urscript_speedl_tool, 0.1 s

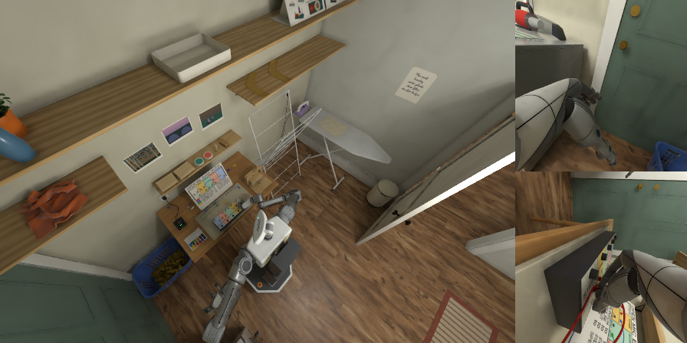R -183 1776 789, -71 52 47, -55 0 -84, 0, tips 18 40 123, 19 60 124, 7 48 68, -11 46 60. L -388 1804 -3, -75 66 8, 14 4 99, 104, tips 9 10 133, 25 -112 135, 6 -113 135, -11 -113 131. Base. Camera 2603, 0 84 55, 100 0 0

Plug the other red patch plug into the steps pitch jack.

speedl(in_tool([-0.021, -0.003, -0.012, 0.00, 0.00, 0.00]), a=5) # right
rq_move(255) # right
set_thumb([0.000, 0.000, 0.000]) # right
set_index([0.000, 0.000, 0.000]) # right
set_middle([0.000, 0.000, 0.000]) # right
set_ring([0.000, 0.000, 0.000]) # right
speedl(in_tool([0.000, 0.000, 0.000, 0.00, 0.00, 0.00]), a=5) # left
rq_move(0) # left
set_thumb([0.000, 0.000, 0.000]) # left
set_index([0.000, 0.000, 0.000]) # left
set_middle([0.000, 0.000, 0.000]) # left
set_ring([0.000, 0.000, 0.000]) # left
set_base([0.000, 0.000, 0.00])
